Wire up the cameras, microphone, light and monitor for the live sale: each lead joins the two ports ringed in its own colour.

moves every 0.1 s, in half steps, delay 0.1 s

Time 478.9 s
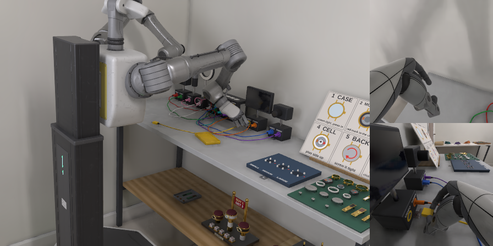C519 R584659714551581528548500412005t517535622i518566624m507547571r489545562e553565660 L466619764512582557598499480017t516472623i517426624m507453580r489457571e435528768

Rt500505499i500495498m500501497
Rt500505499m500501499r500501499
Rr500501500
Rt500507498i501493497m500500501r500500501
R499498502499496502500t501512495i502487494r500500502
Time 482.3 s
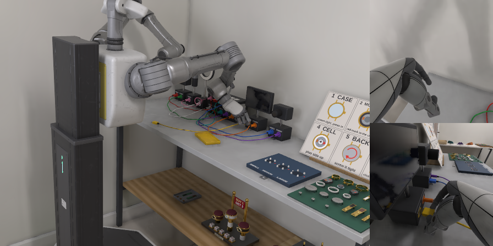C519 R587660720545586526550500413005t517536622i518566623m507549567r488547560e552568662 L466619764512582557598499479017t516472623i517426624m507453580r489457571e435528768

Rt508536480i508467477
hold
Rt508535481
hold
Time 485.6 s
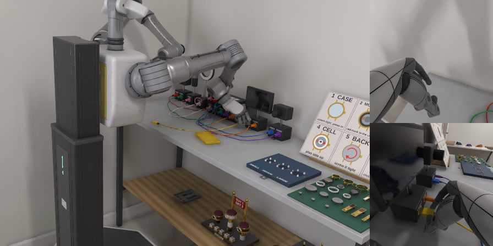C519 R586660720540587529559500419005t517536622i518567623m507549567r488547559e554566659 L466619764512582557598499479017t516472623i517426624m507453580r489457571e435528768

R508504496t506526488i505475486
R506502502t506529486i505472483
R505498504t507533483i507470481
R506498506t508536481i508467478
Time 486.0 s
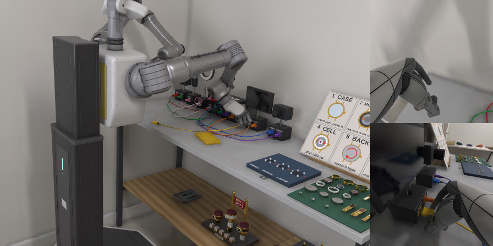C519 R587660720540587529559500419005t517536622i518566623m507549567r488546560e554566660 L466619764512582557598499480017t516472623i517426624m507453580r489457571e435528768

R508498507
Rt507535481
Ri508467477
hold
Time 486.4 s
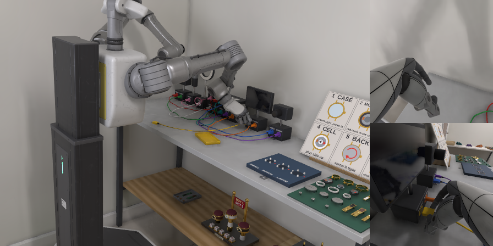C519 R587660721540587528559500419004t517537622i518567623m507549567r488546560e554567660 L466619764512582557598499479017t516472623i517426624m507453580r489457571e435528768

hold
hold
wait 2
R511500506
R516500510
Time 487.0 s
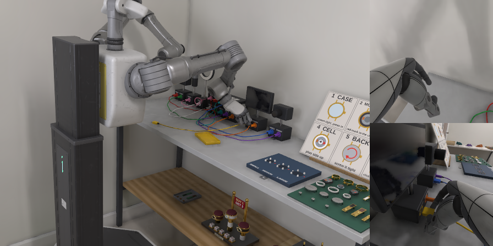C519 R587660721540587528559500419004t518537622i518567623m507549567r488546560e554567660 L466619764512582557598499479017t516472623i517426624m507453580r489457571e435528768

R520498511
R521498513t504534482i508466477
R516500510t505534481
R515498507t504534482
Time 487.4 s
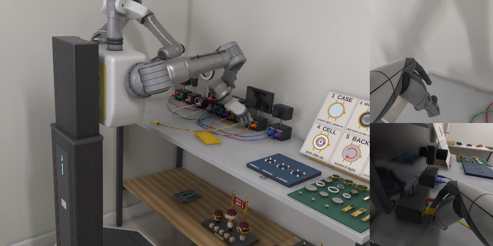C519 R589660722540587528558500419004t518537621i518567622m507549567r488546560e553568661 L466619764512582557598499479017t516472623i517426624m507453580r489457571e435528768

Rt504534482
Rt504534482
Rt504534482
R508496503t504534482
R503496499t504534481
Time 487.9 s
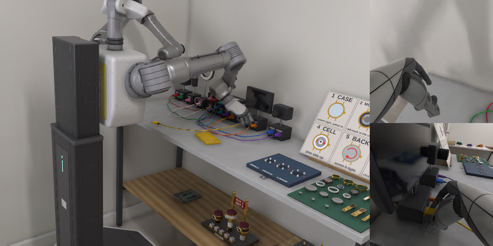C519 R589661723540587529559500419004t518537622i518567622m507549567r488546560e553568661 L466619764512582557598499479017t516472623i517426624m507453580r489457571e435528768

R498496493t504534481
Rt504534481
R498496495t504534481
Rt504534481
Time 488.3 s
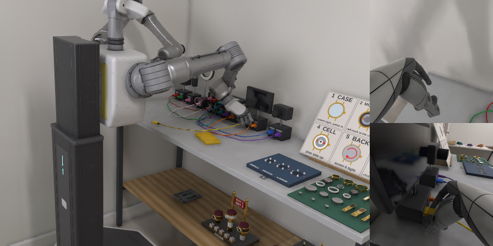C519 R589661722540587529559500419004t518537622i518566623m507549567r488546560e554567660 L466619764512582556598499479017t516472623i517426624m507453580r489457571e435528768

Rt505534481
Rt503527487i506473485 Lt500501500
Rt501510497i502490496
R499498496t500499500i500500501
Ri500501500
R497496497t500500499 L499500496
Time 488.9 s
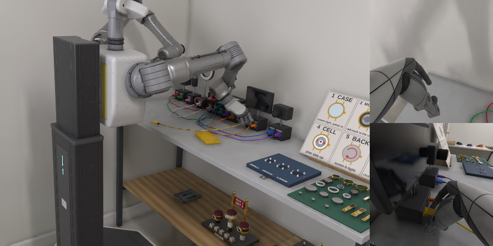C519 R589660722540587529559500419007t517535622i518568624m507549567r488546560e554567660 L466619764512582557598499479017t516473623i517426624m507453580r489457571e435528768

R489480490t500500499i500501499 L505508487500492500500
R479460482t500498499i500502499 L510518476500482500500
R475444473502498501500t499492500i499507499m500499504r500499503 L514528465500474500500
R474438464500494500500t498489500i498510500m500498507r501498506 L517532457500470500500
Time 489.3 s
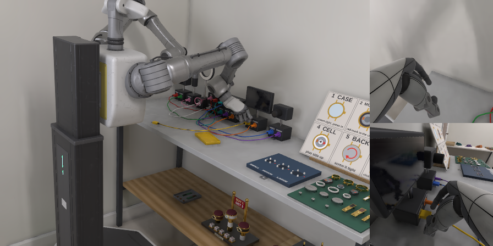C519 R585652718540587530560500420014t516530622i518573623m507548569r489546562e554560657 L468624759504582558600500494017t516473623i517426624m507453580r489457571e442531767

R476432447501486498500t499492501i499507501m500499509r501497507e510426453 L520532454500468500500e563532488
R480426434501480498500m500499508r500499507e512412434 L520534454500468500500
R492422425503474499500m500500505e519416413 L518534453500468500500
R504422425503468499500m500500503r500500503e520422397 L521532452498470499500
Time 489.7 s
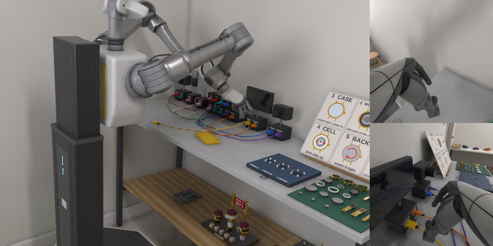C519 R581637705536586537572500431022t515524622i517578624m507547579r489544570e557543643 L472631750490581557598500517017t516473623i517426624m507453580r489457571e454538764

R519428431503464499500 L520534454499470497500
R531434439503464499500 L519534456501468498500
R536438445503464497500 L519534456500468500500
R536438445503464497500 L519534456498468499500
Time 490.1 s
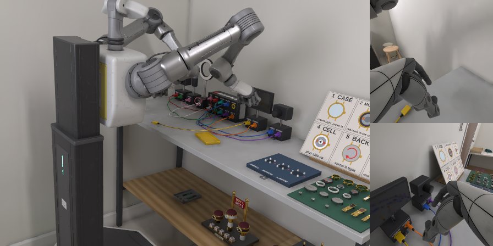C519 R587625694527584547586500450022t515524622i517578624m507547580r489543571e560530618 L475638741479581555593500537017t516473623i517426624m507453580r489457571e463546763

R536438445503464497500 L517534457498468499500
R536438445505464498500 L517534457498468499500
R531438445504466499500 L517534457500468500500
R529438445504466499500e482500373 L517534457501468498500
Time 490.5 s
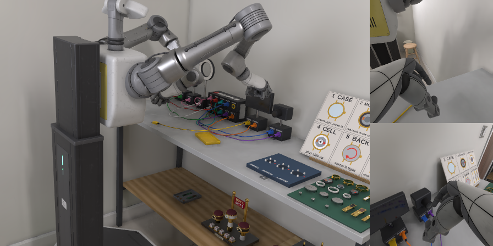C519 R594612683515583554596500474022t515524622i517578624m507547580r489543571e559527588 L479645732466581548582500558017t516473623i517426624m507453580r489457571e468555762

R521448452504472499500e480506396 L517534457499468497500
R512460466504480499500e488518422 L516534459499470497500
R504478482e497518459 L515534461498470499500
R501490496500496500500 L515534463498470499500
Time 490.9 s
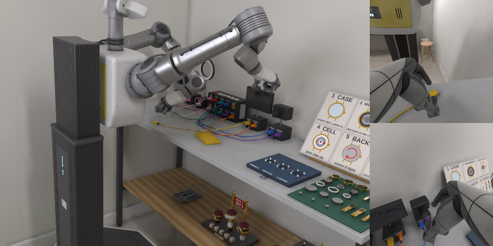C519 R597603675506581558599500489022t515524622i517578624m507547580r489543571e556529570 L483653721455581538564500577017t516473623i517426624m507453580r489457571e472563762

R497498501 L513528468499474497500
L508520477499482497500
R496498499 L503508486499490497500
hold
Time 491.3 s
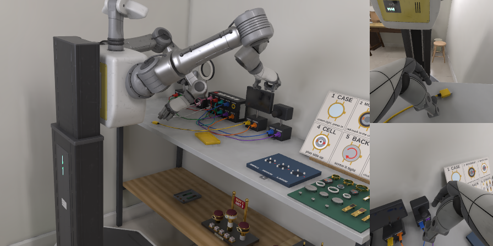C519 R597603675506581558599500489022t515524622i517578624m507547580r489543571e556530570 L485657717452581532555500584017t516473623i517426624m507453580r489457571e473568762

hold
L497500501500500500500
hold
hold
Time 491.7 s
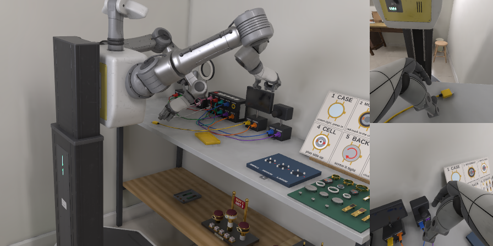C519 R597603676506581558599500489022t515524622i517578624m507547580r489543571e556530570 L485657717451581532554500584017t516473623i517426624m507453580r489457571e473568762

R496498501
R495498502
hold
hold
hold
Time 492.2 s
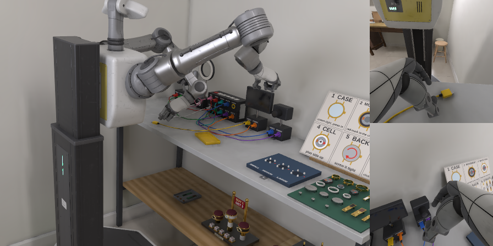C519 R597604676506581558599500489022t515524622i517578624m507547580r489543571e556529570 L485657717451581532555500584017t516473623i517426624m507453580r489457571e473568762

L479508512500498500500t500499500i500501500
L461520523
L455528527500496500500
L463530523
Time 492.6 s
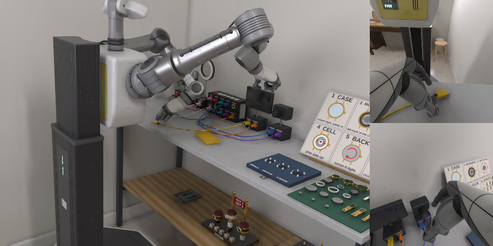C519 R597603676506581558599500489022t515524622i517578624m507547580r489543571e556529570 L479661720451581531553500585016t516472623i517426624m507453580r489457571e469569765

L477532513500498500500
L490530505
L498520499
L498506499
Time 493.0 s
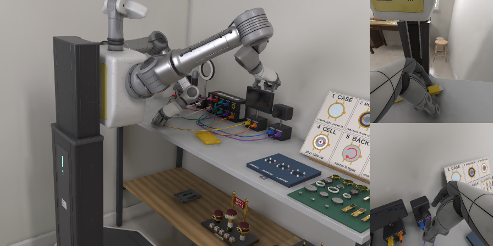C519 R597603676506581558599500489022t515524622i517578624m507547580r489543571e556529570 L476666722450581531552500585015t516471622i518427623m507453580r489457571e467573767

Lt500501500
hold
Lt500499500i500501500
Lt500496501i500504501
hold
Li500504501
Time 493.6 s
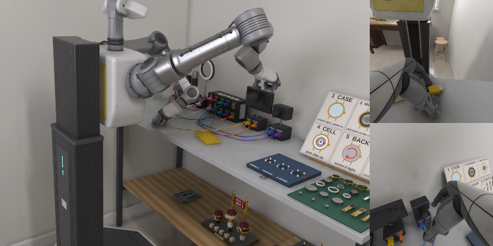C519 R597604676506581558599500489022t515524622i517578624m507547580r489543571e556530570 L476666722451581531552500585011t517469622i518430623m507453580r489457571e467573767

Lt500496500i500505500
Lt501496500
Lt501496500i501505500
Lt500499500i500502499
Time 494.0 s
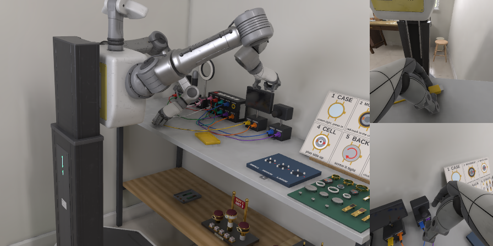C519 R597604676506581558599500489022t515524622i517578624m507547580r489543571e556530570 L476666722451581531552500585007t517466622i518433623m507453580r489457571e467573767

Lt500495499i501506498m500500497r500499498
Lt500491498i501509496r500500497
Lt501491497m500500496r500500497
L496496499t501490497i502509496m500500497r500500497
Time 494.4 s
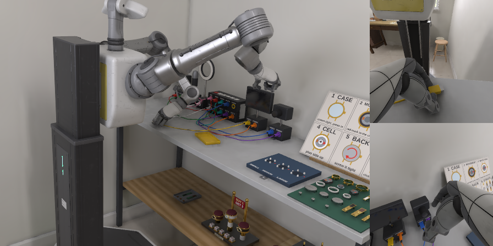C519 R597604676506581558599500489022t515524622i517578624m507547580r489543571e556530570 L476666722451581531552500585006t517466621i518435623m507453577r489456569e467573767

L496488499t501490498m500500497r500500497
L498480499t500492498i501508497m500500497r500500497
L497476501t500495499i500504498m500500497r500499497e498480499
L497472501t500497499i500503499m500500497r500499497
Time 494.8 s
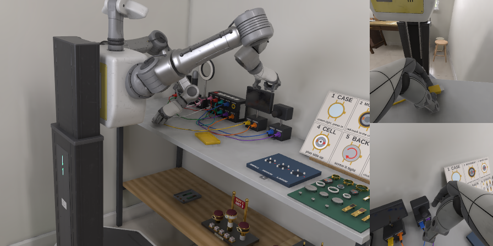C519 R597603676506581558599500489022t515524622i517578624m507547580r489543571e556529570 L476664722451581531552500585006t517466622i518434623m507453573r489456565e467570767

L498470499m500500497
L498480499m500499497r500499498
Lt500496499
hold
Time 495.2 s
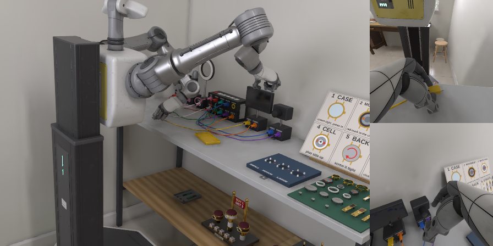C519 R597603676506581558599500489022t515524622i517578624m507547580r489543571e556529570 L476659722451581531552500585007t517466622i518434623m507452570r489455562e466567767

hold
hold
L514478503500502500500t500495499i501506498m500500501r500500501
L532454505500504500500t501489497i502511495
L546434507500506500500t501484494i503516492
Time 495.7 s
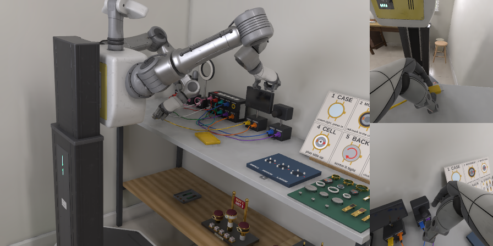C519 R597603676506581558599500489022t515524622i517578624m507547580r489543571e556529570 L479656723451581531553500585007t517466622i518434623m507452570r489455562e467565766

L554426510500508500500t501484494m500500499r500499499
L560422510500510500500t502480492i504519490
L561424508500514500500t502477491i504522488m500500498r500499498
L561438508500522500500t503473488i506525485
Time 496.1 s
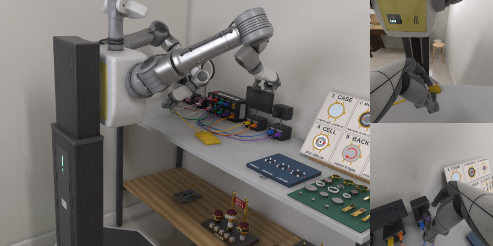C519 R597604676506581558599500489022t515524622i517578624m507547580r489543571e556529570 L491641724453582534558500581006t517465621i519435623m507452569r489454561e471557761

L558454509502530501500t503470486i506528482
L551476507502536501500t504467484i506530479
L543490504502538501500t504465482i507531478
L537498504500538500500t504465482
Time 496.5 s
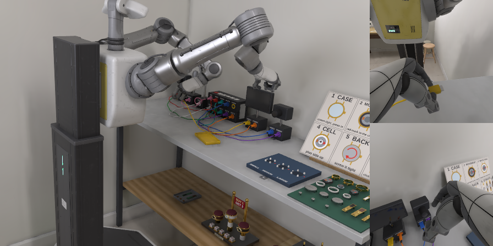C519 R597604676506581558599500489022t515524622i517578624m507547580r489543571e556529570 L503633726461582543574501567005t517465622i519435623m507452568r489453560e479555752

L536500506500538500500t504466482
L536500506500538500500t504468483i507531479e534498455
L536500506503538499500t504468483e531492453
L534498505503538499500t504466482i507532477e530486449
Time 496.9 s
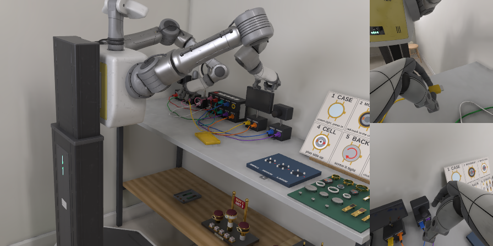C519 R597603676506581558599500489022t515524622i517578624m507547580r489543571e556529570 L512633728474582551590501544005t517465622i519434623m507452568r489453560e485554743

L535498503501538498500t504466482e526482450
L536498506500538500500t504466482e522486455
L536498506500538500500t504466482
L535498508501538498500t504466482
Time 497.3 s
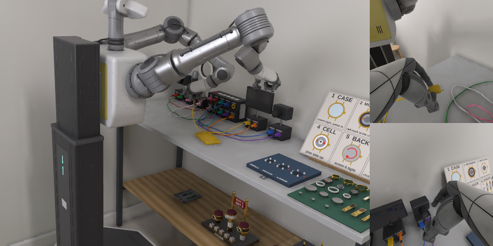C519 R597603676506581558599500489022t515524622i517578624m507547580r489543571e556529570 L521633729489581557598501518005t517464622i519434623m507452568r489453560e490551734

L534500505501538498500t504466482
L534498505500536500500t504466482
L536498506500536500500t504466482
L535498508501538498500t504466482
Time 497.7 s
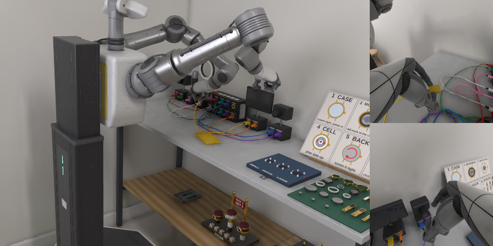C519 R597604676506581558599500489022t515524622i517578624m507547580r489543571e556529570 L530633730504581558600501491005t517464622i519434623m507452568r489453560e492549729

L533498507501538498500t504466482
L534498505500538500500t504466482
L536498506500536500500t504466482
L535498508501536498500t504466482
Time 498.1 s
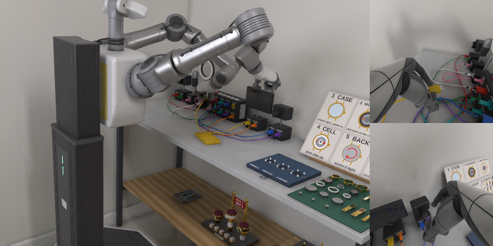C519 R597603676506581558599500489022t515524622i517578624m507547580r489543571e556529570 L539633732520582554593501464005t517464622i519434623m507452568r489453560e492547726

L535498508501536498500t504466482i507532478
L535502508501536498500t504466482
L535508508500536500500t504466482
L535516508500532500500t504466482
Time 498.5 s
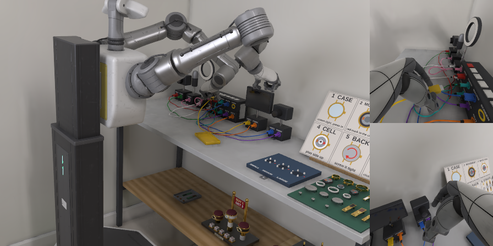C519 R597604676506581558599500489022t515524622i517578624m507547580r489543571e556529570 L547634733534581548581501441005t517464622i519434623m507452568r489453560e492545725

L537522508501530498500t504466482
L538530513499528497500t504466482
L541532516498524499500t504466482
L541530522500516500500t504466482
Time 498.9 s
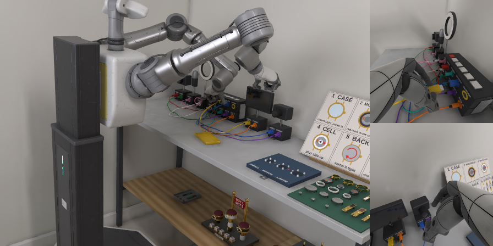C519 R597604676506581558599500489022t515524622i517578624m507547580r489543571e556529570 L558640735543582538565501424005t517464622i519434623m507452568r489453560e493549725

L539526528501508498500t504466482
L534522531t504466482
L529516527t504466482
L516510516t504466482
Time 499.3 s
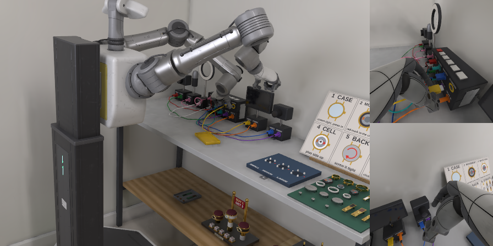C519 R597604676506581558599500489022t515524622i517578624m507547580r489543571e556529570 L566645740545581537562501422005t517464622i519434623m507452568r489453560e495556725

Lt504468483i507530480
Lt504471486i506528483
Lt503476489i505523487m500499498r500499498
Lt502481492i504518491
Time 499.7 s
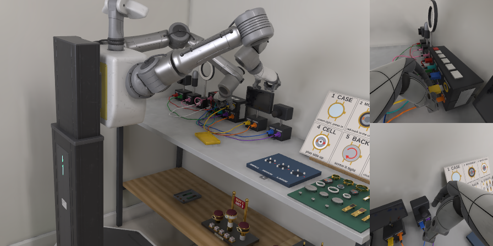C519 R597603676506581558599500489022t515524622i517578624m507547580r489543571e556529570 L567646741545581537562501422005t517465622i518435623m507451567r489453560e496557725

L499496502497500503500t502484494i503515493r500500499
L502496501494500506500t501484494
L502496501493498508500t501485494m500500501r500500501
L501496503493498508500t502484494r500500501
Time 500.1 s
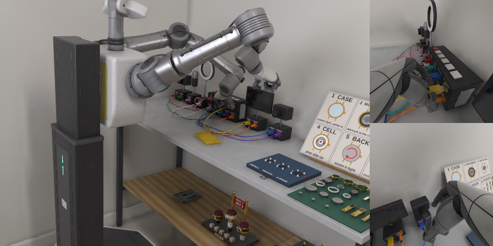C519 R597604676506581558599500489022t515524622i517578624m507547580r489543571e556529570 L568646741543584535562500422006t517465622i520434623m507451566r489453559e496558726

L501494503492498506500
L501494503492498506500
L503496503
L504498506
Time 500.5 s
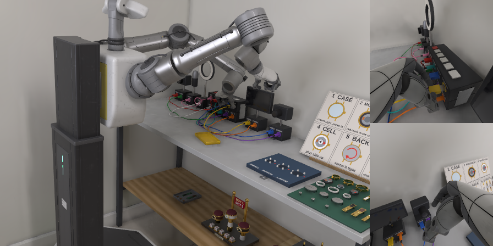C519 R597604676506581558599500489022t515524622i517578624m507547580r489543571e556529570 L568645742538588531564499423006t517465622i519435623m507451567r489453560e496559727

L499500508
L495502509
L494504511t503480492i503519490m500501501
L495506509t503477490i504522488
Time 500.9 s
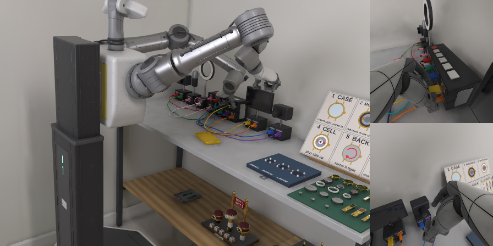C519 R597603676506581558599500489022t515524622i517578624m507547580r489543571e556529570 L569646743538588530564499423006t517465622i519435623m507451567r489453560e495560727

L498502506t503480492i503518490
L502502505t503476490i504521488
L506500506t504473487i505524485
L509500505t504470485i504527482
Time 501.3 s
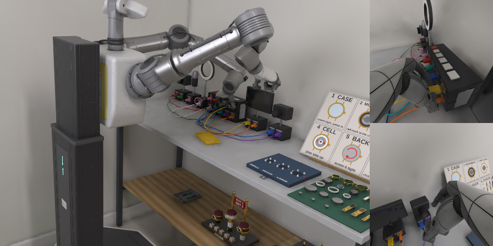C519 R597603676506581558599500489022t515524622i517578624m507547580r489543571e556529571 L569646744537587531564500423005t517465622i520435623m507452568r489453560e496560727

Lt505467483i507530480
Lt505466482i507531478
Lt505466482
Lt505466482
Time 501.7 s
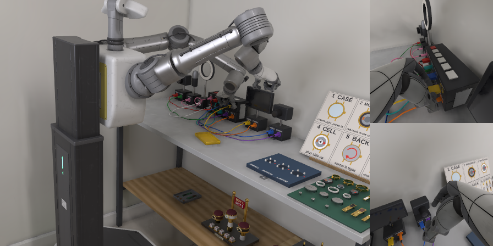C519 R597603676506581558599500489022t515524622i517578624m507547580r489543571e556529571 L570646744537588531564500423005t517465621i519434623m507452568r489453560e496561727

L502500507t505466482
L508502509t505466482
L511502512t505466482
L513502517t505466482
L514502520t504466482i508532477
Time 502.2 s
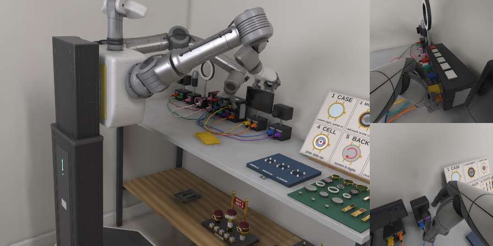C519 R597603676506581558599500489022t515524622i517578624m507547580r489543571e556529571 L571646744537588531564500423005t517464622i518434623m507452568r489453560e496562726

L512502515t504466482
L510502514t504466482
Lt504467482
Lt504467482
Lt504467482
L505500510t504467482
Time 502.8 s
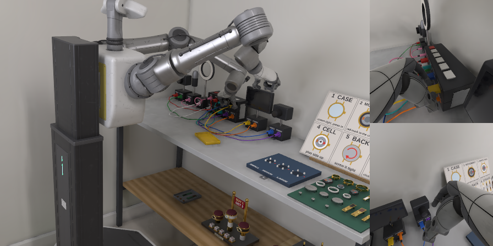C519 R597603676506581558599500489022t515524622i517578624m507547580r489543571e556529571 L571646744537588531564500423005t517464621i518434623m507452568r489453560e497563726

L502500507t504467482
L497498503t504467482
L494498500t504467482
Lt504467482
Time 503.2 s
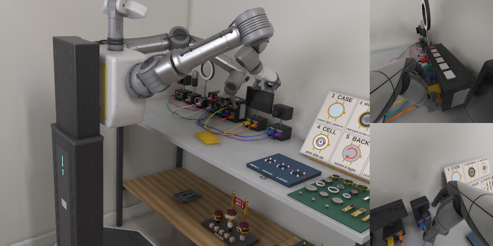C519 R597604676506581558599500489022t515524622i517578624m507547580r489543571e556529571 L571646744538587531564500423005t517464622i518434623m507452568r489453560e496561726

Lt504467482
Lt504466482
Lt504466482
R496498499500502500500 Lt503474488i506526485
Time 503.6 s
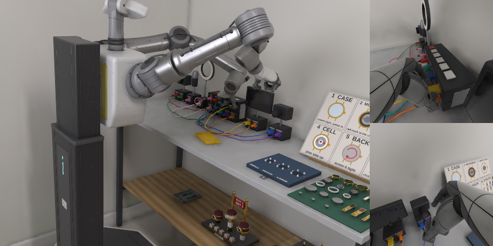C519 R597604676506581558599500489022t515524622i517578624m507547580r489543571e556529570 L571646744538587531564500423005t517464622i518434623m507452568r489453560e496561727

R493498485500510500500 L496498501t501491497i502510496
R488498468500518500500 Lt500501500i500499500
R483496456500524500500 L498498499
R483498450498528499500 Li500499500
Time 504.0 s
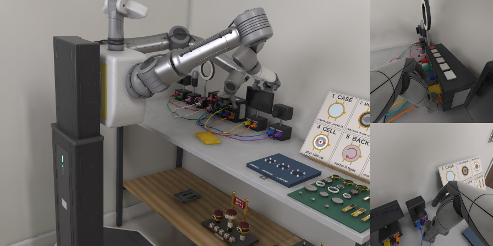C519 R595603670512581557598501478022t515524622i517578624m507547580r489543571e555529568 L571646744538587531564500423007t517466622i518433623m507452568r489453560e496561727

R483498450498530499500 Lt500500499i500499500
R483500450498530499500 L496496501t500503500i500497500
R483498450498530499500 L487480494t499507500i499493500m500501504r500502503
R484498448498532499500 L478462484t498510500i498489499m500501506r500502505
